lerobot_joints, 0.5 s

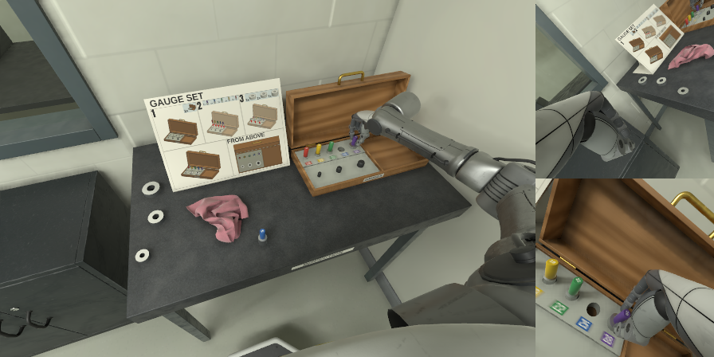R joints 26 60 -30 81 54 -47 19, 688 -545 63, 2 0 -100, 100 0 2, 11, tips 15 31 134, 17 68 136, 7 48 68, -11 46 60. L joints -32 90 13 130 73 -36 11, 450 470 190, 3 -2 -100, -91 42 -3, 0, tips 17 -39 135, 17 -61 136, 7 -47 80, -11 -44 71. Torso joints 836. Base. Head -18 50. Camera 127 -24 670, 61 -20 -77, -31 -95 0
{"right_j1.pos": 25.9, "right_j2.pos": 60.2, "right_j3.pos": -30.2, "right_j4.pos": 81.2, "right_j5.pos": 53.6, "right_j6.pos": -46.7, "right_j7.pos": 19.1, "right_grip.pos": 10, "right_thumb_x.pos": 15.4, "right_thumb_y.pos": 31.2, "right_thumb_z.pos": 134.4, "right_index_x.pos": 17.1, "right_index_y.pos": 67.6, "right_index_z.pos": 135.5, "right_middle_x.pos": 7.3, "right_middle_y.pos": 48.3, "right_middle_z.pos": 67.8, "right_ring_x.pos": -10.8, "right_ring_y.pos": 46.3, "right_ring_z.pos": 60.1, "left_j1.pos": -32.4, "left_j2.pos": 90.3, "left_j3.pos": 12.8, "left_j4.pos": 130.1, "left_j5.pos": 72.9, "left_j6.pos": -35.8, "left_j7.pos": 11.4, "left_grip.pos": 0, "left_thumb_x.pos": 16.6, "left_thumb_y.pos": -39.1, "left_thumb_z.pos": 134.7, "left_index_x.pos": 17.1, "left_index_y.pos": -61.4, "left_index_z.pos": 135.9, "left_middle_x.pos": 7.2, "left_middle_y.pos": -46.9, "left_middle_z.pos": 80.3, "left_ring_x.pos": -10.7, "left_ring_y.pos": -43.6, "left_ring_z.pos": 71.0, "t1.pos": 836.3, "forward.pos": 0.0, "left.pos": 0.0, "turn_left.pos": 0.0, "pan.pos": -17.9, "tilt.pos": 50.1}

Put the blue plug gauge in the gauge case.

{"right_j1.pos": 25.4, "right_j2.pos": 62.3, "right_j3.pos": -28.9, "right_j4.pos": 86.0, "right_j5.pos": 53.3, "right_j6.pos": -49.5, "right_j7.pos": 21.9, "right_grip.pos": 12, "right_thumb_x.pos": 15.4, "right_thumb_y.pos": 30.4, "right_thumb_z.pos": 134.4, "right_index_x.pos": 15.9, "right_index_y.pos": 71.0, "right_index_z.pos": 135.5, "right_middle_x.pos": 6.3, "right_middle_y.pos": 47.1, "right_middle_z.pos": 76.9, "right_ring_x.pos": -10.7, "right_ring_y.pos": 43.1, "right_ring_z.pos": 70.6, "left_j1.pos": -32.5, "left_j2.pos": 90.2, "left_j3.pos": 13.0, "left_j4.pos": 130.1, "left_j5.pos": 72.9, "left_j6.pos": -35.8, "left_j7.pos": 11.4, "left_grip.pos": 0, "left_thumb_x.pos": 16.2, "left_thumb_y.pos": -39.5, "left_thumb_z.pos": 134.9, "left_index_x.pos": 16.8, "left_index_y.pos": -61.3, "left_index_z.pos": 135.8, "left_middle_x.pos": 7.1, "left_middle_y.pos": -47.0, "left_middle_z.pos": 80.0, "left_ring_x.pos": -10.6, "left_ring_y.pos": -43.6, "left_ring_z.pos": 71.1, "t1.pos": 836.4, "forward.pos": -0.1, "left.pos": 0.1, "turn_left.pos": 0.0, "pan.pos": -17.9, "tilt.pos": 50.1}
